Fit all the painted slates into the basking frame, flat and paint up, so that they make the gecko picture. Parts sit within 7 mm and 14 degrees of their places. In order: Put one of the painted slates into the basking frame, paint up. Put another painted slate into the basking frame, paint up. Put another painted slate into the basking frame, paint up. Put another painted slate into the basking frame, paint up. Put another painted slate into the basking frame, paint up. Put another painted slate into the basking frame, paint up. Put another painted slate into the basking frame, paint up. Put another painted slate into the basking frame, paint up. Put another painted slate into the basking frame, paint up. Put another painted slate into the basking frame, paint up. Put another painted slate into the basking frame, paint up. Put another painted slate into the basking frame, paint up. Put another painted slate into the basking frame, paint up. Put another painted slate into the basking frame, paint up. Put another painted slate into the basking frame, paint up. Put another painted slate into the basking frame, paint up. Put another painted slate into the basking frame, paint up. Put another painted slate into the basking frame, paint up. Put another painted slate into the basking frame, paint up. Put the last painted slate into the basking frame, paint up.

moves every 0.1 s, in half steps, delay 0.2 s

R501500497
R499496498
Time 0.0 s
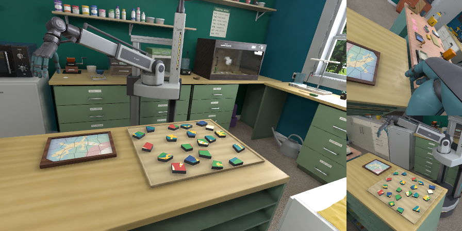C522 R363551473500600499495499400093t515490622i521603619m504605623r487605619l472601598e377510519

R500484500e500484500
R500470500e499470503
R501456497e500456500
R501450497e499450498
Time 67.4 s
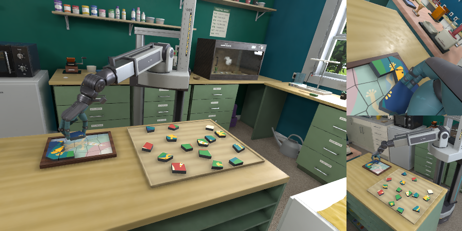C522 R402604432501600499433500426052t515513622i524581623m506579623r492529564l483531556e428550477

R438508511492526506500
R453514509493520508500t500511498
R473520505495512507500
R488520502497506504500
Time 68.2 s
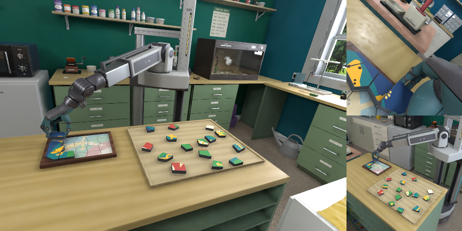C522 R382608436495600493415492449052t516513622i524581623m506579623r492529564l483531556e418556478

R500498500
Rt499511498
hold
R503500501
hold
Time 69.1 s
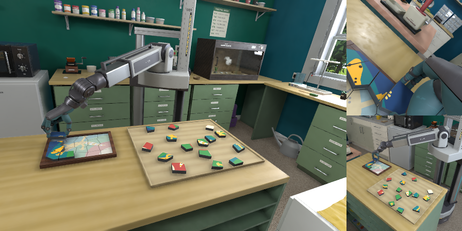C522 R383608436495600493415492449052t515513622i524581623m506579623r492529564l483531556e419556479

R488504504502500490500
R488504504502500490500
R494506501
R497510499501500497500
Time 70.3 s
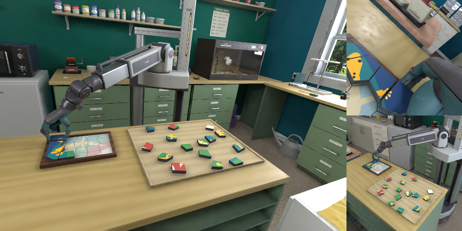C522 R381612437501600494414498449052t515513622i524581623m506579623r492529564l483531556e415558478

hold
R497500499
hold
hold
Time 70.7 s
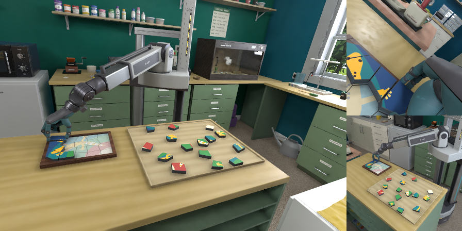C522 R381613437495599490415491449052t515513622i524581623m506579623r492529564l483531556e418560480

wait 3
R501500497
R501502497
hold
hold
Rt500509499i500495500
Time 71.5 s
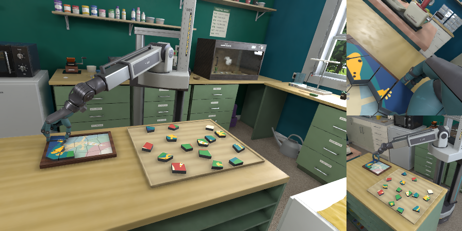C522 R381613437495599490415491449052t515513622i524581623m506579623r492529564l483531556e417560480

R500502500t500504500i500498500m500497500r500500499
Rt500499500i500501500m500501500r500500499l500500499
R500502500r499500500l499500500
Ri500501500m500501500r499500500l500500501
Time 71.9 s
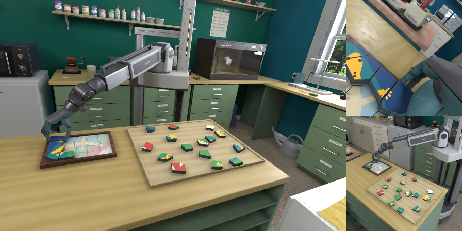C522 R381614437495599490415491449053t515513622i524581623m507579623r492529564l483531556e417561480

Rt500499500i500501500m500501500r500500501l501500501
R499498498t500497500i500502500m500502500r501500500l501500500
R502494499500498500500t500493500i500506500m500507500r500500503l500500502
R506476499504498498500t500495500i500507500m500508500r500499505l500499506
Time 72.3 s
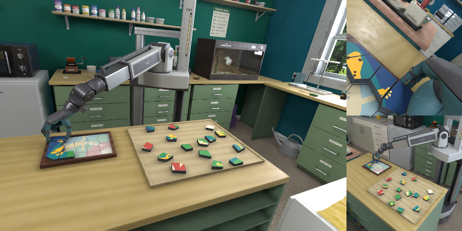C522 R381614437495599490415491449056t515512622i524583623m507581623r492529564l483531556e417561480

R515460499505494497500r499501509l500500506
R549462499512486496500i500501500l500501509
R584476500513476495500r499502507l500501508
R607490501512470496500i500499500r500501503l500501507
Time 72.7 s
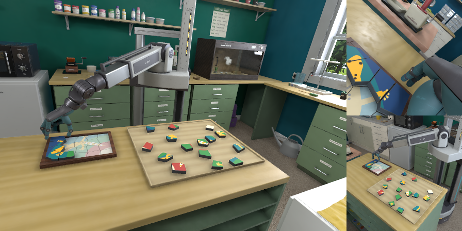C522 R383609437496600492416493447069t515506622i524590623m507589623r492529570l483530561e418556480

R615496502507468496500r500501502l500501502
R617500503505468497500r500501501l500501502
R618502505501468497500l500501502
R618502505499468498500
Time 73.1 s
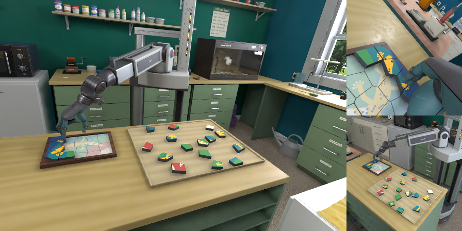C522 R403606437499600499427499432069t515506622i524589623m507589623r492531577l482531569e431551482

R617500503499468498500
R619502502502466499500
R617502503502466499500
R617502503501468497500
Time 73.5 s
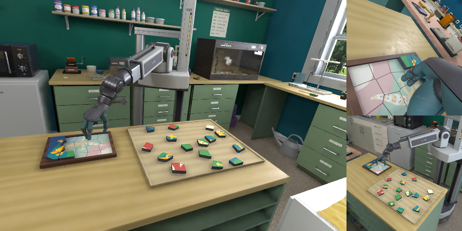C522 R427606438499600500445499417069t515506622i524589623m507589623r491532578l482532570e447551487

R617500503501468497500
R617500503499468498500
R618502505499466498500
R617502503501466497500
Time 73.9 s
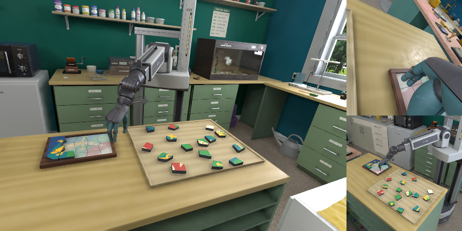C522 R452606439499600501465500406069t515506622i524589623m507589623r491532578l482532570e462550490

R617500503501468497500
R617500503501468497500
R617502503499468498500
R616502501499468498500
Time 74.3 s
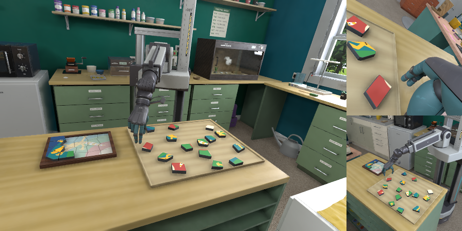C522 R476606440499600501488500401069t515506622i524589623m507589623r491532578l482532570e477550492

R617500503501468497500
R612500501501468497500
R603500502501470497500
R591502501501474497500
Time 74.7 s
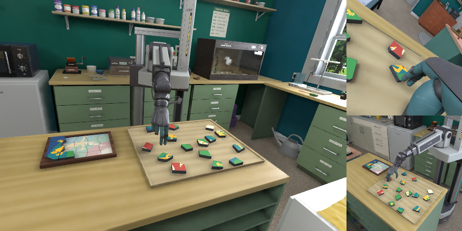C522 R501606441499600500511501401069t515506622i524589623m507589623r491532578l482532570e492550492

R580504500501478497500
R564508502499482498500
R550514500499486498500
R530518500501492497500
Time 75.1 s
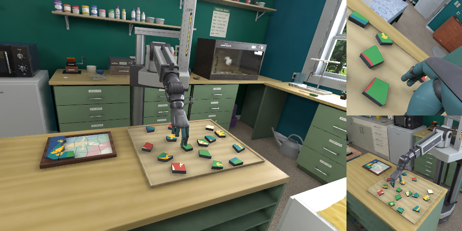C522 R520606441499600501529501404069t515506622i524589623m507589623r491532578l482532570e503551490

R512520498501496497500
R502514499
hold
hold
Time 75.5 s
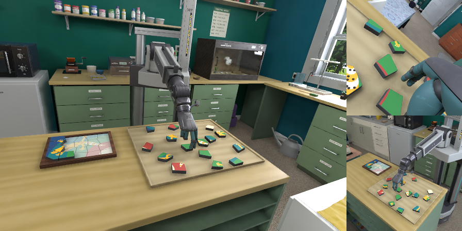C522 R528610441500600500536501407069t515506622i524589623m507589623r491532578l482532570e508554489

hold
hold
hold
R496500497
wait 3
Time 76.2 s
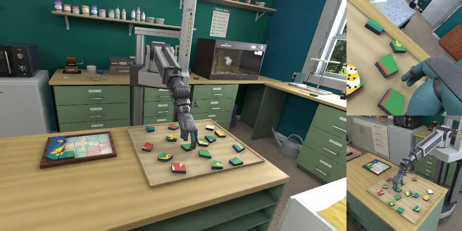C522 R528610441500600500536500407069t515506622i524589623m507589623r491532578l482532570e508554489

R496514502500498500500t500504500i500494501m500497500
R496528505499496498500t500507500i500491501m500494500
R497528504t500510500i500489500m500491500
R498520501t500509500m500489500
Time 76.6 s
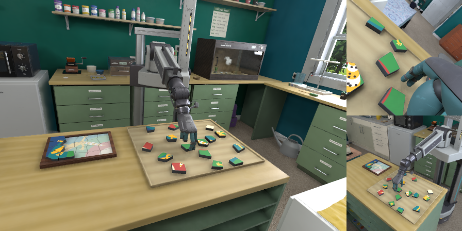C522 R528612442500600500537500407064t515508622i524586623m507588623r491532578l482532570e507555489

R497510499t500507500i500495500m500489500
Rt500505500i500494500m500494500
Rt500505500m500495500
R499500498t500496499i500496499m500497499
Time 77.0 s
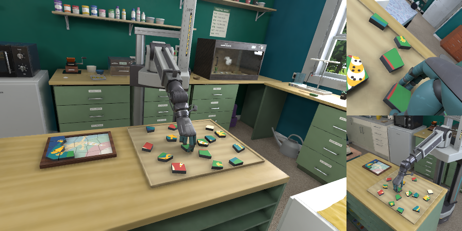C522 R527616442501600500538500407043t515518622i524576623m507575624r491532578l482532570e507559490

Rt500501499i499495499m500495498r500499497l500500499
Rt500507498i499494499m499493498r500499496l501499496
Rt501510498m499496499r500499496
Rt501512498i500494499m500494499r500499496l502499496
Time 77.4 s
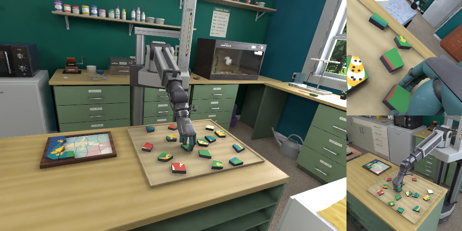C522 R528616442501600500538500407040t515516622i524571623m507572623r491531577l482532569e507559490

Ri500493499r500499496l502500496
R497496499i499492499m500493499r500499496l501500496
R497476499t500512498r500499496l501499496
R492456498r500499496l500499496
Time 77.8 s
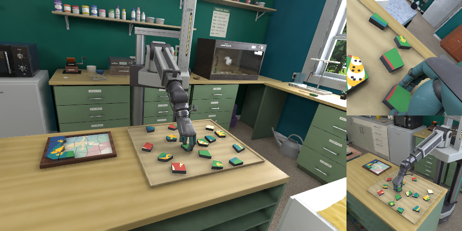C522 R528616442501600500538500407039t515517622i524570623m507571623r492530573l484531563e507559490

R465446489501502502500r500499496
R432450480r500499496
R404468474r500500496l500501498
R394486471500502500500
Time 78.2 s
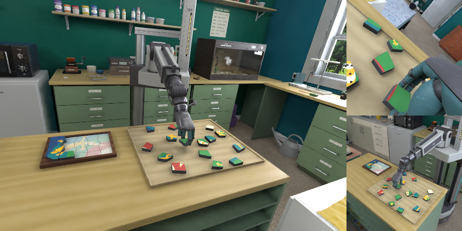C522 R523607441500600500537500407038t515517622i523569623m506571623r492529568l483530559e505553489

R389496471500504500500r500500497
R388498469i500494499r500500497
R388500469500502500500
R388500469500502500500
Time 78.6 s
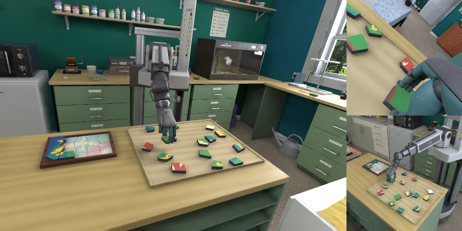C522 R501604435500600500536500407038t515517622i523569623m506571623r492529565l483531556e488549485

R391500470500504500500
R391500470
R388500469501502502500
R390500468501504502500
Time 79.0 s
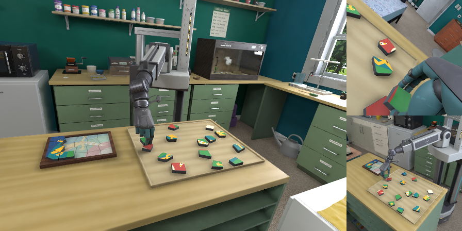C522 R478604429501600500534500406038t515517622i524569623m506571623r492529565l483531556e470549479

R391500470
R389500471
R391500470498502501500
R393500469498504501500
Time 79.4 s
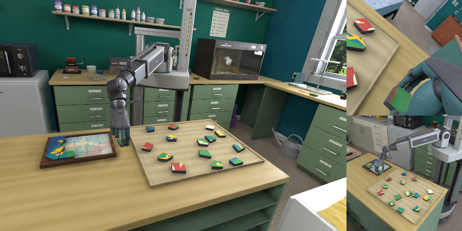C522 R455604423501600501532500405038t515517622i524569623m506571623r492529565l483531556e451550473

R398500471498504501500
R404500474496502500500
R416502479492502498500
R427502482489502497500
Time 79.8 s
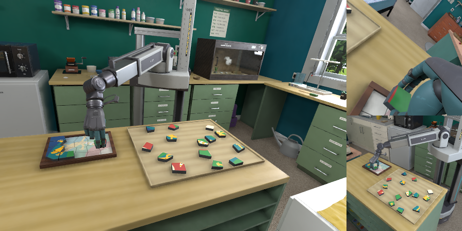C522 R433604417501600499530499405038t515517622i524569623m506571623r492529565l483531556e432550467

R442508486490502498500
R456514490490502498500
R474520494
R486520496
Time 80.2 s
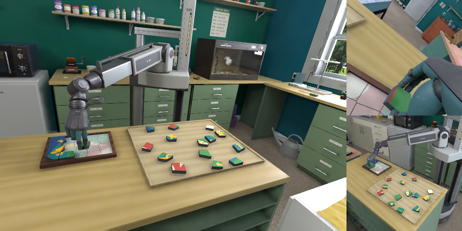C522 R419605414503600492529492405038t515517622i524569623m506571623r492529565l483531556e418553465

R496512497498500501500
hold
hold
R500500500
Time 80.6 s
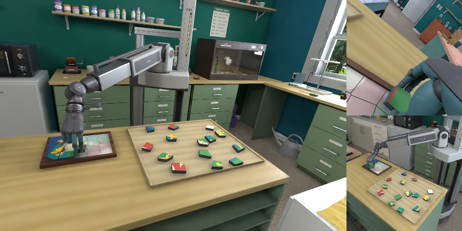C522 R416608413503599490529489405038t515517622i524569623m506571623r492529565l483531556e415557465

hold
Rt502512498i499494499
R502500499
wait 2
R500500500
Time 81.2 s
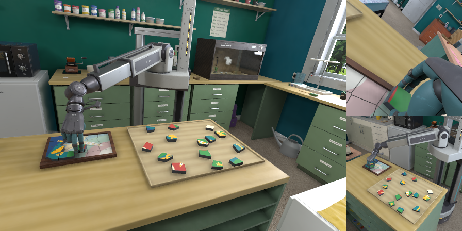C522 R416608413503599490529489405038t515517622i524569623m506571623r492529565l483531556e415557466

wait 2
R502500499
R504504498498496501500
R505508497
R504510498
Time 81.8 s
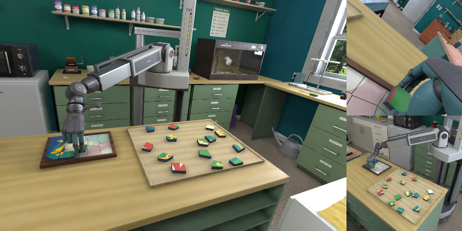C522 R417609413503599490529489405038t516517622i524569623m506571623r492529565l483531556e415557466

R502512499
R500512500
R499512498
R499510498
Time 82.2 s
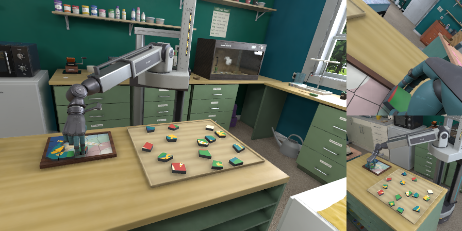C522 R417611413503599489531489406038t516517622i524569623m506571623r492529565l483531556e415559466

R499508498t500512498
R495506496
R494504494
hold
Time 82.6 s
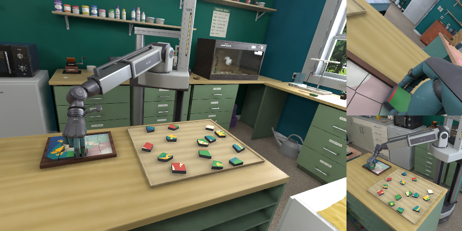C522 R417613413502599489531489406038t515517622i524569623m506571623r492529565l483531556e415561465

hold
hold
Rt500506499i500497500m500497499r500500499
R502502499t501500500i500501500m500499500r500500501
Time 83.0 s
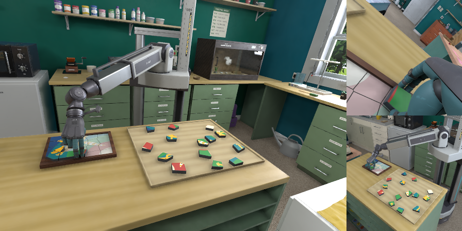C522 R417613412502599489531489405038t515517622i524569623m506571623r492529565l483531556e415561465

R502502499500502500500t500499500m500501500r499500500
R499500498r500500499
Rt500499500i500501500m500501500r500500499
Ri500501500m500501500
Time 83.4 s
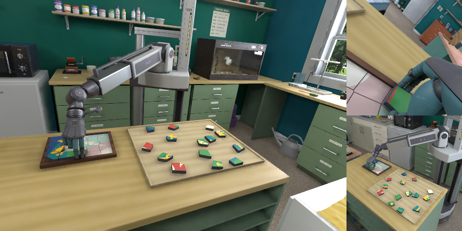C522 R417614412502599489530489405041t515515622i524570623m506572624r492529565l483531556e415562465

R500498500t500495500i500505500m500505500r500500501
R502494499t500493500i500511500m500511499r500500504l500500502
R506478499503498501500t500492500i500513500m500513499r499502509l499500507
R516462500508496502500t500496500i500510500l499501511
